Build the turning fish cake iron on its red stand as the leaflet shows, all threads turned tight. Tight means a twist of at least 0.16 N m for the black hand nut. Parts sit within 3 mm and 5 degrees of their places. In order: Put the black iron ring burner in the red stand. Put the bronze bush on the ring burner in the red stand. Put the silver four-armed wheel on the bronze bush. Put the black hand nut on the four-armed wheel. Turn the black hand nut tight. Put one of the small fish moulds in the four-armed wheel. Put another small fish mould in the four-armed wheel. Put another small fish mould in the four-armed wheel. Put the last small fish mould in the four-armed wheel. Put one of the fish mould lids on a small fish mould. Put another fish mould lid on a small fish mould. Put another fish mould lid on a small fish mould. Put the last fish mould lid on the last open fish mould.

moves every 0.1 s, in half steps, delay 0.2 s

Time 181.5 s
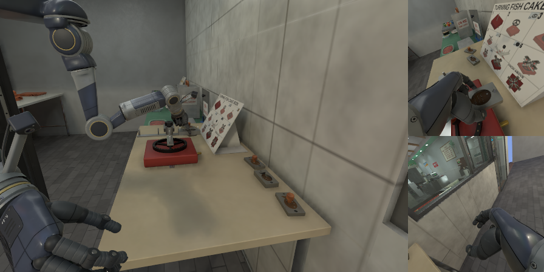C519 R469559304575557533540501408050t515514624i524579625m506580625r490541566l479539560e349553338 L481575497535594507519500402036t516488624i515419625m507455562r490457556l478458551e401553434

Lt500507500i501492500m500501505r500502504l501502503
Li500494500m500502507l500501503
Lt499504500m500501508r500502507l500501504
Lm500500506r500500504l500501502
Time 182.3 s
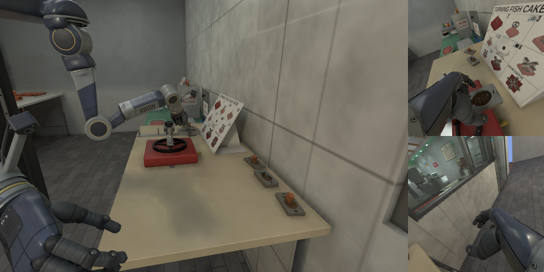C519 R468559304575557533540501408050t515514624i524579625m506580625r490541566l479539560e349553338 L482574496535593506518500402048t515497624i515411625m507457573r490459564l478460556e401554434

L523454480500532504500
L526458478500534504500r500501501
L526462478500536504500
L529464478500536504500
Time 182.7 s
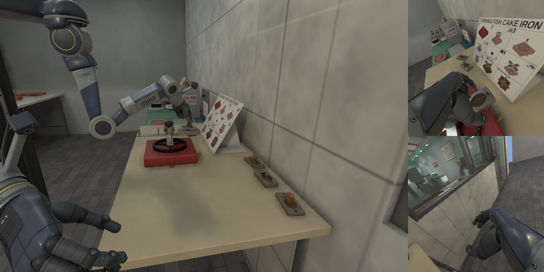C519 R469559304575557533540501408050t515514624i524579625m506580625r490541566l479539560e349553338 L486564493533594500499500400048t515496624i515411625m507457574r490459566l479461559e405553435

L527466479500536504500
L526466478502536503500
L528466476502534503500
L528468476502534503500e528488516
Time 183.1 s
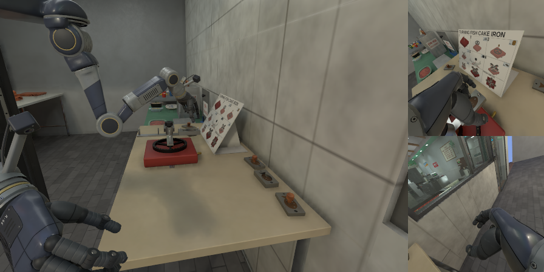C519 R469559304575557533540501408050t515514624i524579625m506580625r490541566l479539560e349553338 L492557488529595492472500404048t515496624i515411625m507457574r490460566l479461560e411551436

L526468478502536503500
L526466478502536503500
L526466478502534503500
L526468478502534503500
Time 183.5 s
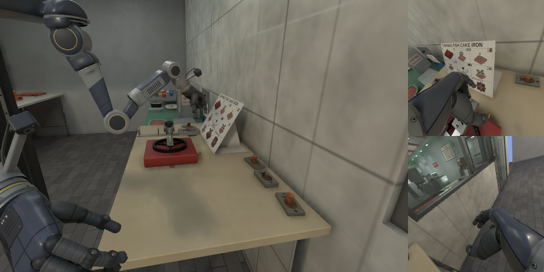C519 R469559304575557533540501408050t515514624i524579625m506580625r490541566l479539560e348553338 L499550483523596487447501415048t515497624i515411625m507457574r490460566l479461560e416549439

L521472481502528503500
L513478487501520502500
L507488491500512500500
hold
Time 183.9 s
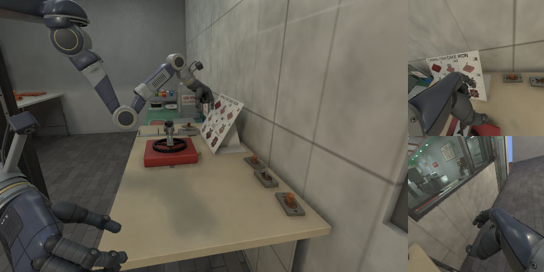C519 R469559304575557533540501408050t515514624i524579625m506580625r490541566l479539560e348553339 L504544478516597484429500429048t515497624i515411625m507457574r490460566l479461560e424546442

hold
hold
B498503503
B490512512
B480524523
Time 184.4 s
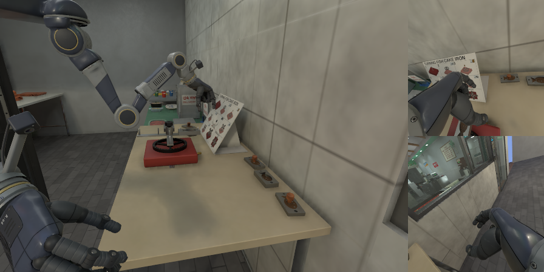C519 R468559304575557533540501408050t515514624i524579625m506580625r490541566l479539560e348553339 L505543477516597483427500432048t515497624i515411625m507457574r490460566l479461560e425545443

B472534533
B467540539
B466541541
B469538537
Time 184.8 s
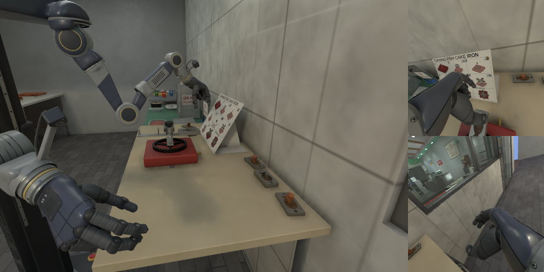C519 R472559322573557538546501411050t515514624i524579625m506580625r490541566l479539560e350553351 L498542497517597485432501427048t515497624i515411625m507457574r490460566l479461560e421545459

B476530530
B485518519
B494508509
B495510509
